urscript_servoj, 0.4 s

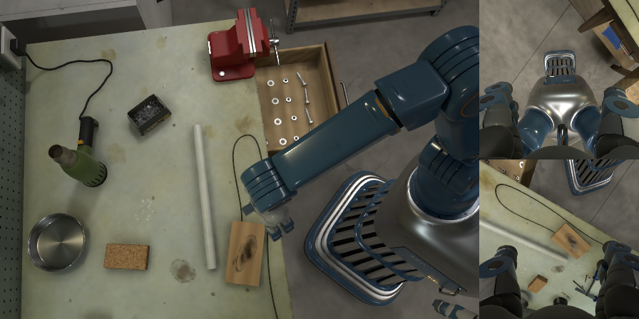R joints 14 6 -18 105 -18 61 -94, 343 -438 1140, -1 0 -100, 34 94 0, 112, tips 0 -68 117, 15 67 118, -15 67 118. L joints -46 11 -4 112 -15 71 138, 310 -1 1225, 0 0 -100, 0 -100 0, 115, tips 0 72 116, 15 -71 117, -15 -71 117. Torso joints 250. Camera 463 -397 1944, -20 -17 -96, -61 79 -1
servoj([0.2472, 0.1002, -0.3136, 1.8330, -0.3086, 1.0594, -1.6474]) # right
rq_move(5) # right
set_thumb([0.000, -0.068, 0.117]) # right
set_index([0.015, 0.067, 0.118]) # right
set_middle([-0.015, 0.067, 0.118]) # right
servoj([-0.8059, 0.1976, -0.0774, 1.9466, -0.2572, 1.2459, 2.4123]) # left
rq_move(0) # left
set_thumb([0.000, 0.072, 0.116]) # left
set_index([0.015, -0.071, 0.117]) # left
set_middle([-0.015, -0.071, 0.117]) # left
set_torso([0.250])

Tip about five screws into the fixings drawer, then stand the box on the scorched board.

servoj([0.3466, 0.2636, -0.4082, 1.6101, -0.1505, 1.1261, -1.3103]) # right
rq_move(45) # right
set_thumb([0.000, -0.054, 0.121]) # right
set_index([0.015, 0.055, 0.121]) # right
set_middle([-0.015, 0.055, 0.121]) # right
servoj([-0.8062, 0.1986, -0.0772, 1.9457, -0.2571, 1.2465, 2.4126]) # left
